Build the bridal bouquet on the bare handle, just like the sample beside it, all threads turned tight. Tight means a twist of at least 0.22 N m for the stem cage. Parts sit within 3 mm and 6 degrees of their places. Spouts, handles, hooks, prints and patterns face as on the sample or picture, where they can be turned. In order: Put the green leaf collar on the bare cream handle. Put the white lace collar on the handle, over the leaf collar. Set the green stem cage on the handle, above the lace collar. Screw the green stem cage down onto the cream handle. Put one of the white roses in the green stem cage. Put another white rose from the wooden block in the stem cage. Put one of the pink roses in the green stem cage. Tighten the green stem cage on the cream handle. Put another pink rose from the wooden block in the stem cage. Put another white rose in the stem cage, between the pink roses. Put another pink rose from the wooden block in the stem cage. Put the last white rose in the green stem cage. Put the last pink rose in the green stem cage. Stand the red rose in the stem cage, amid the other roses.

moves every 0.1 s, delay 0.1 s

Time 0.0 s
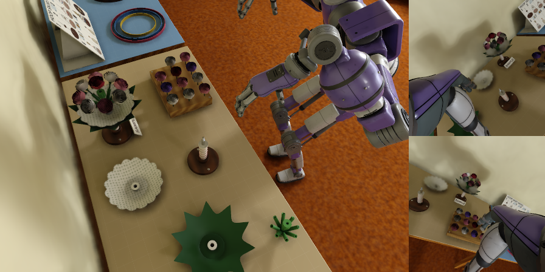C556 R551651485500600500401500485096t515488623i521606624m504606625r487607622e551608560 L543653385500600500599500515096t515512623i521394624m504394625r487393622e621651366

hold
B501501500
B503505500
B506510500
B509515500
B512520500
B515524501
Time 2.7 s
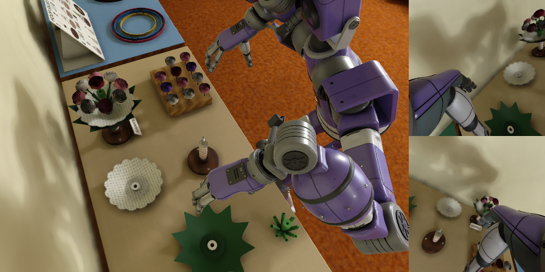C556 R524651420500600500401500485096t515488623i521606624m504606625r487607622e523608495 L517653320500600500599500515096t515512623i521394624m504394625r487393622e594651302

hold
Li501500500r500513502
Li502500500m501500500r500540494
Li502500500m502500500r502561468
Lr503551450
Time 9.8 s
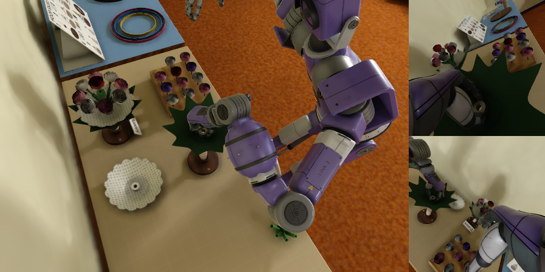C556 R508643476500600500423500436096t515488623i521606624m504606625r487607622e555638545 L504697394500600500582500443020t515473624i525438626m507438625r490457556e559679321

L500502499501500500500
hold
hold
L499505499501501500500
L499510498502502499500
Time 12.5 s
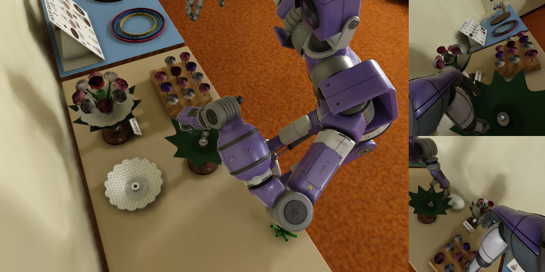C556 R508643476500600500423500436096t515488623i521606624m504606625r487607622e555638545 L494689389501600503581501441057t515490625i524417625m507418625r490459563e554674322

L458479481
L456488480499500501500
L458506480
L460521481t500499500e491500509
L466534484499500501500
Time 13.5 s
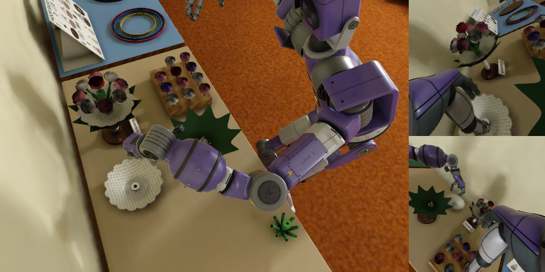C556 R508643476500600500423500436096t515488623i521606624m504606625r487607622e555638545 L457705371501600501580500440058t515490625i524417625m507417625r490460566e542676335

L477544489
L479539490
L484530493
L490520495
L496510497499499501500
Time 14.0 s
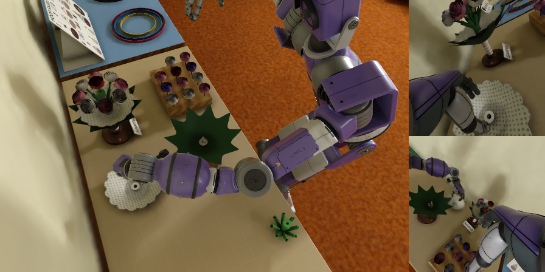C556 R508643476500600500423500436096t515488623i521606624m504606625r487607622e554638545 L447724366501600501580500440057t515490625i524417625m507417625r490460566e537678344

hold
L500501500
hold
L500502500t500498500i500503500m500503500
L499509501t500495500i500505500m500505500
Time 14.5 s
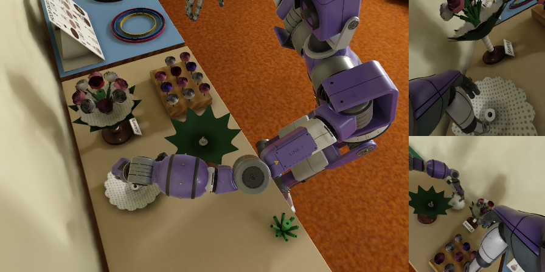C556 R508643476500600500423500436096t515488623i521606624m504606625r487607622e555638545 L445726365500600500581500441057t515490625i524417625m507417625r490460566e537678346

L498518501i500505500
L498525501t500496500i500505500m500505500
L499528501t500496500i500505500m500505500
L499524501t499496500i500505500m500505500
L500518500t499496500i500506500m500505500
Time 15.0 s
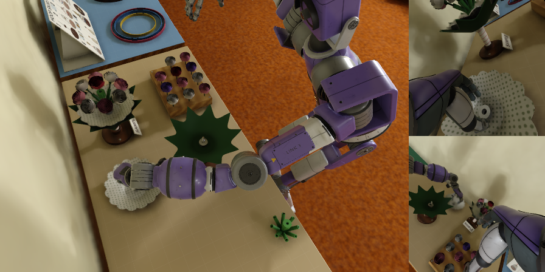C556 R508643476500600500423500436096t515488623i521606624m504606625r487607622e555638545 L445736366500600500581500441045t516484625i524424626m507424625r490460566e535680350

L500510500t500496500i500506500m500505500
Lt500495500i500506500m500505500
Lt500495500i500506500m500505500
Lt500495500i500506500m500505500
L500500499t500495500i500506500m500505500
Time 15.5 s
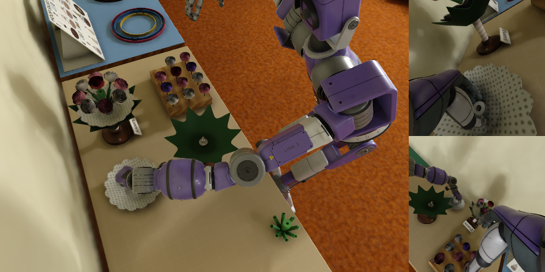C556 R508643476500600500423500436096t515488623i521606624m504606625r487607622e555638545 L445741366500600500581500441030t515477625i524433626m507432625r490460566e535681353

Lt500494500i500506500m500505500
Lt500499500i500501500m500505500
Lt501489497i499505498m499504498r500500499
Lt502479493i498509496m499507496r500500497
Lt502475492i498511496m499509495
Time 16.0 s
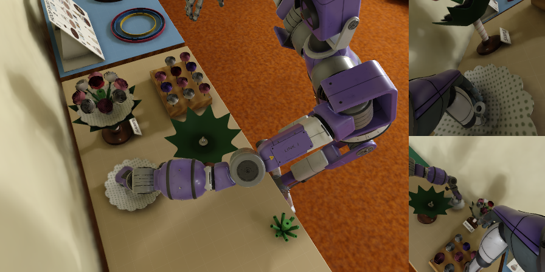C556 R508643476500600500423500436096t515488623i521606624m504606625r487607622e555638545 L445741366500600500581500441023t515476625i524437626m507437626r490460566e535681353

Lt502481495i498510497m500507497r500500497
Li498511497m500508497r500500497
hold
L500494500t502481494r500500497
L500484500t502480494m500509497
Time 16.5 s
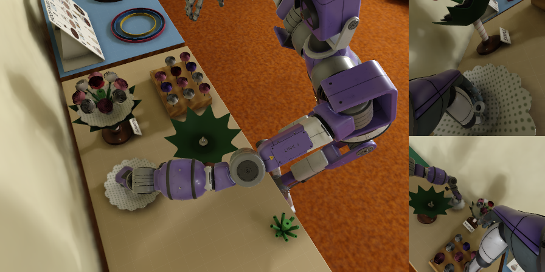C556 R508643476500600500423500436096t515488623i521606624m504606625r487607622e555638545 L445741366500600500581500441021t515473624i524437626m506437625r490460561e535681352

L500472500i498512496r500499497
L500461500t502479494m500509496e502487485
L500455500t502479493r500499498e500483485
L500453500t502478493m500510496r500499498
L502455501i498513496
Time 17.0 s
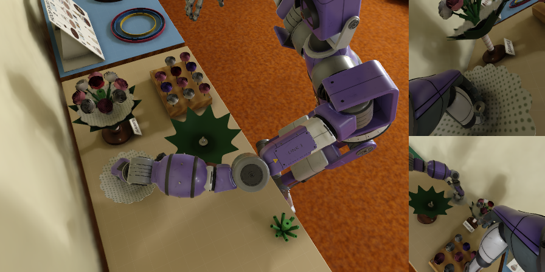C556 R508643476500600499423499436096t515488623i521606624m504606625r487607622e555638546 L444725366500600500581500441021t515473624i524437626m506437625r490459557e536676346

L503452502t502477493r500499499
L508453504
L514453507t502476492i497513495m499511495
L522457509t503475491i497514495
L528458512501501500500
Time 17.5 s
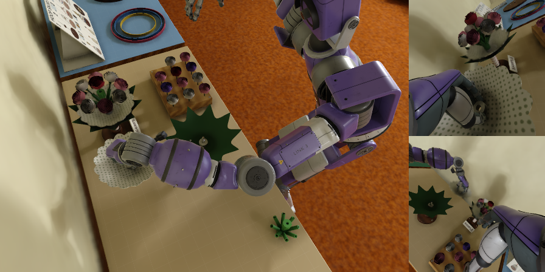C556 R508643476500600499423500436096t515488623i521606624m504606625r487607622e555638546 L448700368500600500581500441021t515473624i525438626m506437625r490457556e537669340

L535462516i497513495e512493480
L539468519e513493480
L545474521
L548484522
L549495523
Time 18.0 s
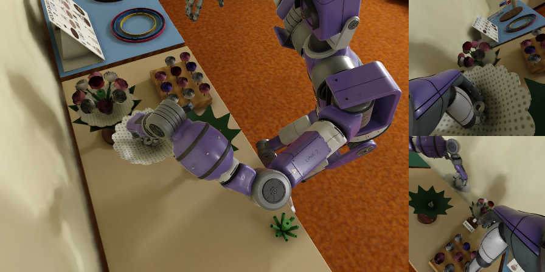C556 R508643476500600499423500436096t515488623i521606624m504606625r487607622e555638545 L467681377499600500580501441020t515472624i524437625m506437625r490457556e544666329

L550506524
L548515523
L547523522
L542528519
L534531516501501499500
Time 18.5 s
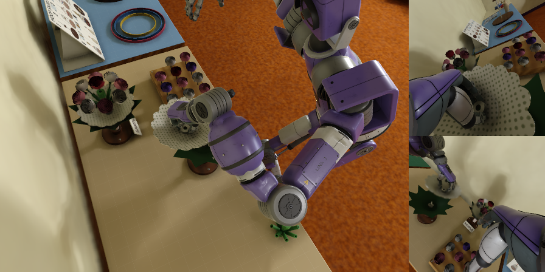C556 R508643476500600499423500436096t515488623i521606624m504606625r487607622e555638545 L494685389499600500580501441020t515472624i524437625m506437625r490457556e553672322

L524530512
L512526506
L503517501
L500507500
hold
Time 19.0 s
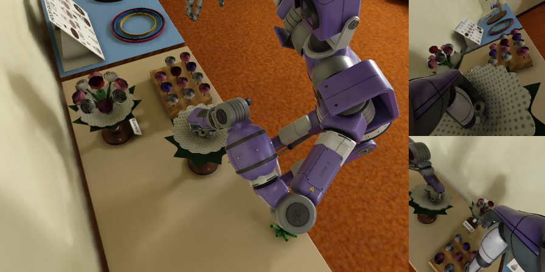C556 R508643476500600499423500436096t515488623i521606624m504606625r487607622e555638545 L504699394500600501580501440020t515472624i524437625m506437625r490457556e561680320

Lt502476492i497514495
L500500500
L500504499501500500500
L501509499
L501514499501501500500
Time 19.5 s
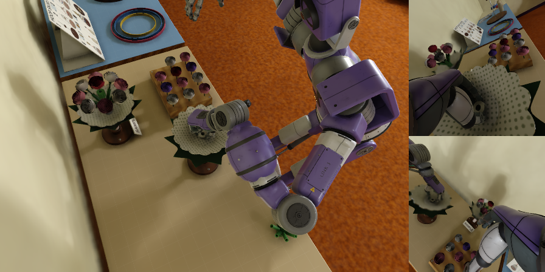C556 R508643476500600500423500436096t515488623i521606624m504606625r487607622e555638545 L504700394500600502580501440020t515473624i524437625m505437625r490457556e561680320

L500517500501501500500
L500516499
L500512500
L500508500
hold
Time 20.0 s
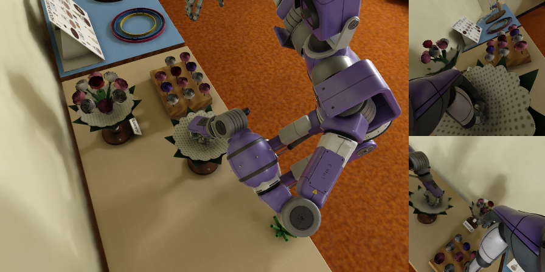C556 R508643476500600500423500436096t515488623i521606624m504606625r487607622e555638545 L505708394500600503580502439020t515473624i524437625m505437625r490457556e565683319

hold
hold
L500499500t500488497i499507498m500506498
L500498500t500501500i500501500m500501500
L500497500i500499500m500499500
L500495500t500501500i500498500m500498500
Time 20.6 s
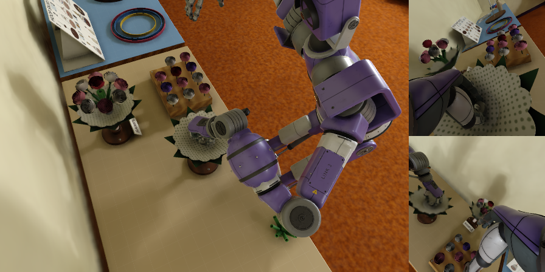C556 R508643476500600500423500436096t515488623i521606624m504606625r487607622e555638545 L505708394500600503580502439023t515475624i524437626m505436625r490457556e565684319

L500488500500501500500t500501500i500498500m500498500
L501479499500502500500t500502500i500497500m500497500
L504468496500505500500t500507500i499491500m500492500r500501504e493481495
L508460491500507500500t500511500i500486500m501487500r500502506
R500500500 L518461481500511500500t500509500i500489500r500503507
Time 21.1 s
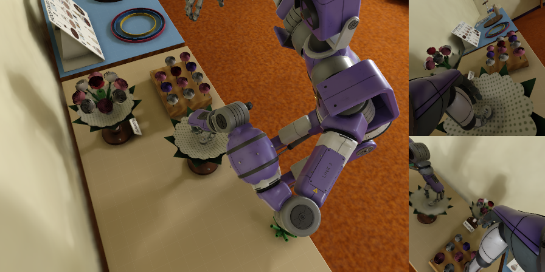C556 R508643476500600500423500436096t515488623i521606624m504606625r487607622e555638545 L506696392500600503576502435035t515479624i524429626m505430625r490458558e563679318

L527467472500514499500t500505500r500501505
L531471467500515499500r500500504
L533472465499516500500
L534474464499516500500r500500502
L535478463500517499500
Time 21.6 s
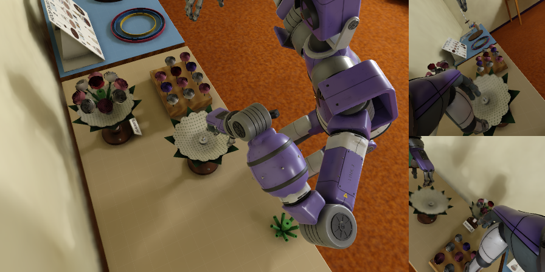C556 R508643476500600499423500436096t515488623i521606624m504606625r487607622e555638545 L523678375500600502555502416050t515486624i524421626m506421625r490460565e579664306

L536485461500518499500
L537494461499519499500
L536506461499519499500
L535516462500519499500e562439503
L532524466500518500500e547445510
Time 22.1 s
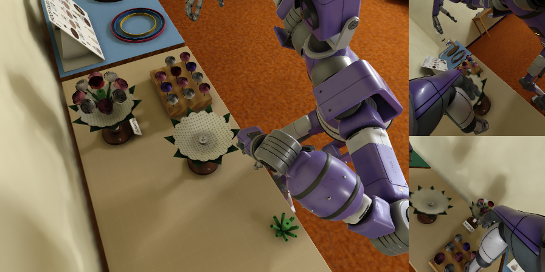C556 R508643476500600499423500436096t515488623i521606624m504606625r487607622e555638545 L540676356500600501526501403050t515486624i524421626m506421625r490460566e604650301

L530531468499517500500e532463511
L529537469499517500500e522481508
L527539471499516500500e514491505
L526539472499516500500e508492504
L527539472499516500500e504494503
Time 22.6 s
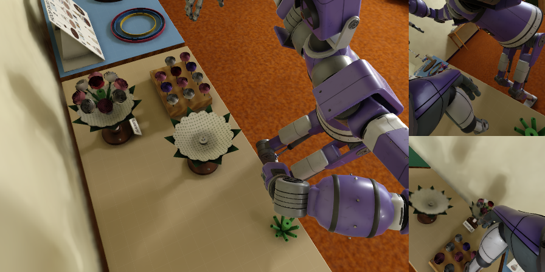C556 R508643476500600499423500436096t515488623i521606624m504606625r487607622e555638546 L556694340500600501496501400050t515486624i524421626m506421625r490460566e621632306

L526537473499515500500e502499501
L523534476499514500500
L517526482499511500500
L511517488499507500500
L506508494
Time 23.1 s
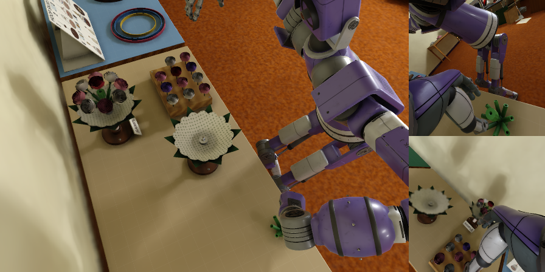C556 R508643476500600499423500436096t515488623i521606624m504606625r487607622e555638545 L568711327500600500472500404050t515486624i524421626m506421625r490460566e622631306

L502502498500501500500
L500500500
hold
hold
hold
L500507501t500495500i500505500m500505500
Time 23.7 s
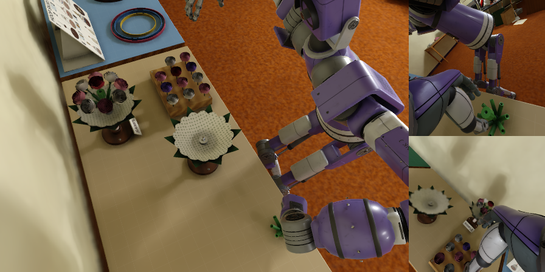C556 R508643476500600500423500436096t515488623i521606624m504606625r487607622e555638545 L569712327500600500470500404050t515486624i524421626m506421625r490460566e622631306

L500514502
L500519501t500495500i500506500m500505500
L500521501t500496500i500506500m500505500
L500518501t500496500i500506500m500505500
L501513501t500496500i500507500m500505500
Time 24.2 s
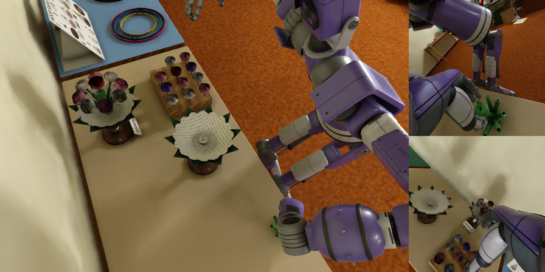C556 R508643476500600500423500436096t515488623i521606624m504606625r487607622e555638545 L569722327500600500470500404035t515480624i524430626m506429625r490460566e619635305

L500507500t500496500i500507500m500505500
Lt500495500i500507500m500505500
L500500500t500495500i500507500m500505500
Lt500495500i500507500m500505500
Lt500499500m500505500
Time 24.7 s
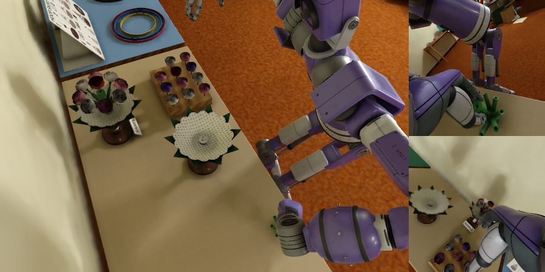C556 R508643476500600500423500436096t515488623i521606624m504606625r487607622e555638545 L569724327500600500470500404022t515474625i524438626m506436625r490460566e618636304

Li500501499m500505500
Lm500505500
Lm500505500
Lt501491498i499506498m500503498
Lt502477493i498512496m499508495r500500498
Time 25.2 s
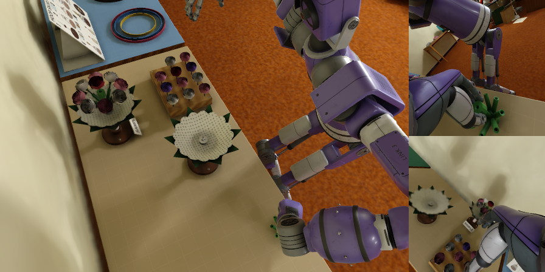C556 R508643476500600500423500436096t515488623i521606624m504606625r487607622e555638545 L569724327500600500470500404020t515476625i524440625m506442626r490460566e618636304

Lt502471490i497514495m499510494r500500497
hold
Lt503474492i497514495m500511495r500500497
Lt503475492r500500497
hold
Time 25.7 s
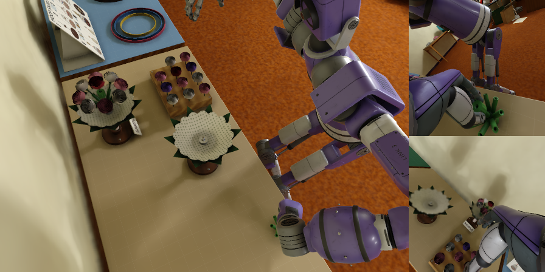C556 R508643476500600500423500436096t515488623i521606624m504606625r487607622e555638545 L569724327500600500470500404016t514472624i524441625m506442625r490460562e618636304

Lr500500497
hold
hold
L500490500500499500500r500499498
L498478501500497500500
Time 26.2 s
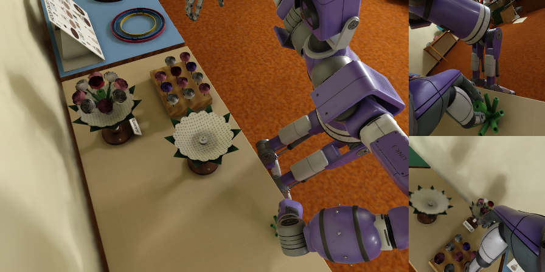C556 R508643476500600500423500436096t515488623i521606624m504606625r487607622e555638545 L569723327500600500471500404016t514472624i525441626m506441625r490460559e618636304

L493466507500494500500
L487460514500491499500t504473491i497515494m499512494r500499499
L480459521500489499500t504470489i496517494m499514493
L474460526501487500500t505467487i496518493m499515492r500499499
L472462528501487500500t505466486i495519492m499516492r500499499
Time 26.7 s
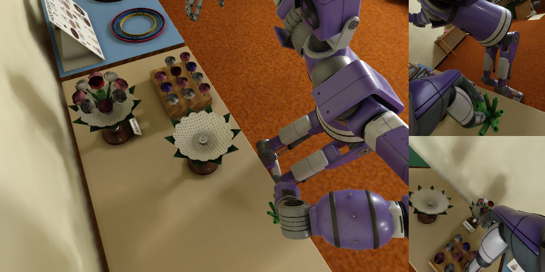C556 R508643476500600500423500436096t515488623i521606624m504606625r487607622e555638545 L562704334501600499485500401016t514472624i525441626m506441625r490458557e622630307

L472461529501486500500
L472461530501486500500m500516491
L472462529501486500500
L470464530501486500500
L469467531501486500500t502466486i498521491m499515492
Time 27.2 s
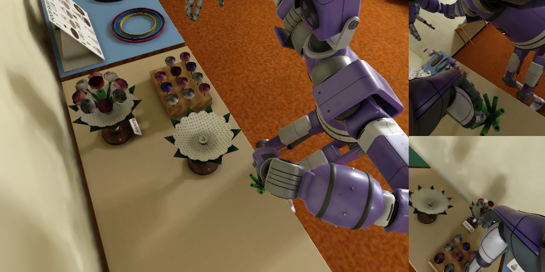C556 R508643476500600500423500436096t515488623i521606624m504606625r487607622e555638545 L547683350501600500511500401016t516472624i522440626m507442625r490457556e616636304

L467472534501486500500e440561495
L465477536501485500500
L463483539501485500500
L463489540501485500500
L462494540501486500500
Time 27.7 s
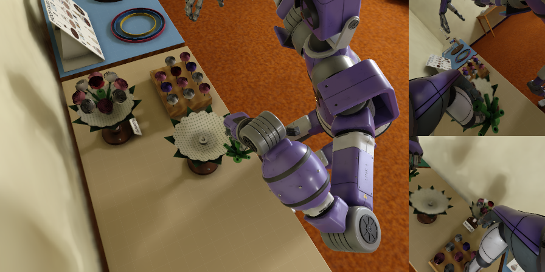C556 R508643476500600500423500436096t515488623i521606624m504606625r487607622e555638546 L528671369501600502536501407016t514472624i524441626m506442625r490457556e584661304

L461499540501486500500
L462503539501486500500
L465506537501487500500
L472516530501488501500
L482525519501490501500
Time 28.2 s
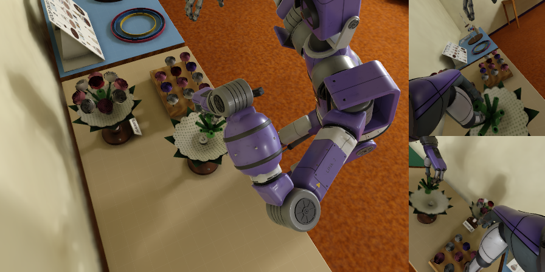C556 R508643476500600500423500436096t515488623i521606624m504606625r487607622e555638546 L508671390501600503558502419016t514472624i524441626m506442625r490457556e557665317

L491527509501493501500
L497523503501495500500
L500513500
hold
hold
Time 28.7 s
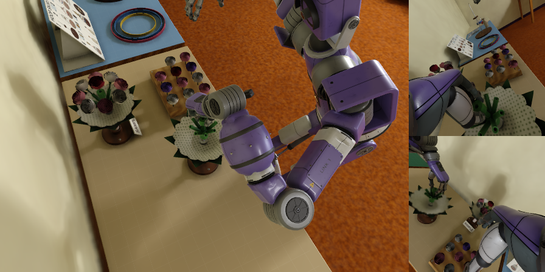C556 R508643476500600500423500436096t515488623i521606624m504606625r487607622e555638546 L504681394500600504566503425016t514472624i524441626m506442625r490457556e555671320

hold
L500501499500500501500
L500503500500500502500
L501504500500500502500
L501504500
L500505500500500501500
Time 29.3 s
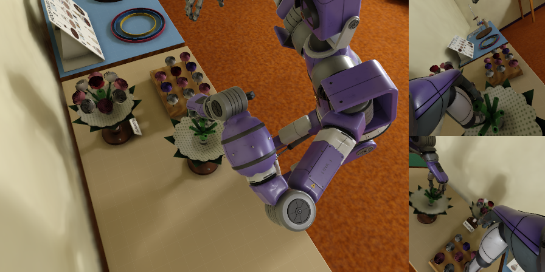C556 R508643476500600500423500436096t515488623i521606624m504606625r487607622e555638546 L505683394498600504566504425016t514472624i524441626m506442625r490457556e557672319

L500505500
L500505500
L500505500
L500504500
L500504500
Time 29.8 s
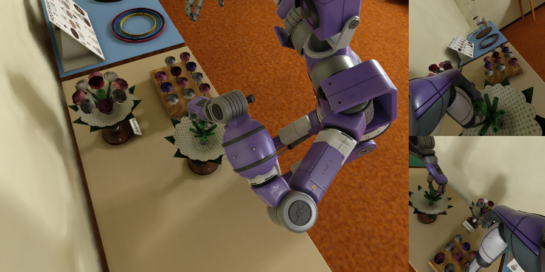C556 R508643476500600500423500436096t515488623i521606624m504606625r487607622e555638546 L504685394497600504566505425016t514472624i524441626m506442625r490457556e558673319

L500500500t505467487
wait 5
Lt505468488
L500500499t502484496i498510497m499508497
Lt500501500i500499500m500500501
Lm500499500
L500500499t500501500i500499500m500498500
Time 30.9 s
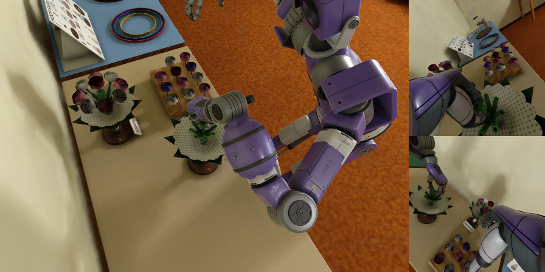C556 R508643476500600499423500436096t515488623i521606624m504606625r487607622e555638546 L504685394497600504566505425017t514473624i524440626m506441626r490457556e558673319

Lt500502500i500499500m500498499
Lt500503499i499497499m500497499
Lt500507500i500490499m500489499r500502504
Lt501511500i500484498m500485500r500501505
Lt501514500i499482499m500483500r500501505
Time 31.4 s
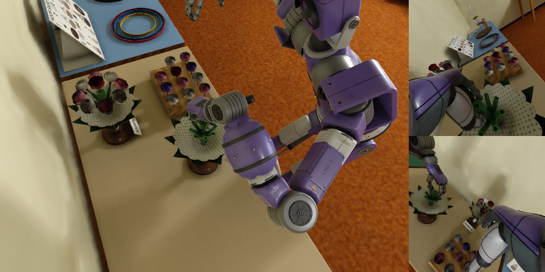C556 R508643476500600500423500436096t515488623i521606624m504606625r487607622e555638546 L504685393497600504566505425031t514478624i524432625m506432625r490458558e558673319

Lt501516500i499483500m500483500r500501506
Lt500517500i499484501m500483500r500501505
Lt500512500i500489501m500487500r500501504
Lt500506500i500494500
hold
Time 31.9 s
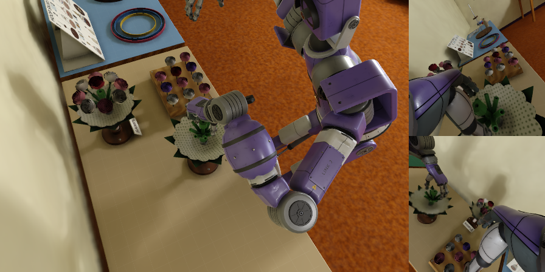C556 R508643476500600500423500436096t515488623i521606624m504606625r487607622e555638546 L504685393497600504566505425078t515501624i524407626m506407625r490460565e558673319

hold
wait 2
L500500500501500501500
L500501500
L500502499502500502500
L500502499503500503500
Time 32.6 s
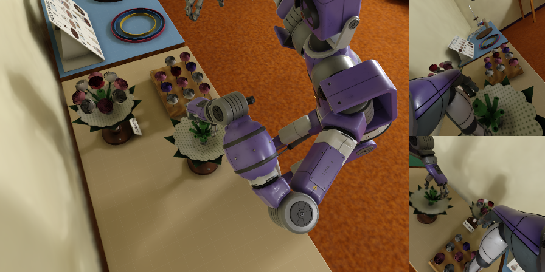C556 R508643476500600500423500436096t515488623i521606624m504606625r487607622e555638546 L504686393496600505566506425080t515501624i524406625m506406625r490460566e559673318

L500502499504500503500
L500503499504500504500
L500503499504500504500
L499503498504500504500
L499504499505500504500
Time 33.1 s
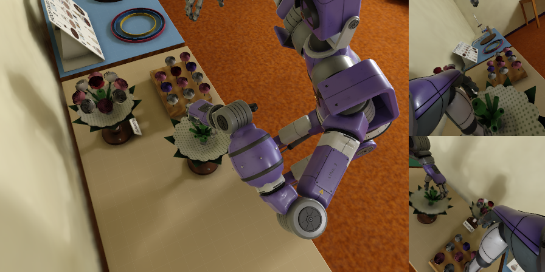C556 R508643476500600499423500436096t515488623i521606624m504606625r487607622e555638546 L504687393488599513565517426080t515501624i524406625m506406625r490460566e565676316

L500504499505500504500
L500503499504500504500
L500502499504500503500
L500502499503500502500
L499502499502500502500
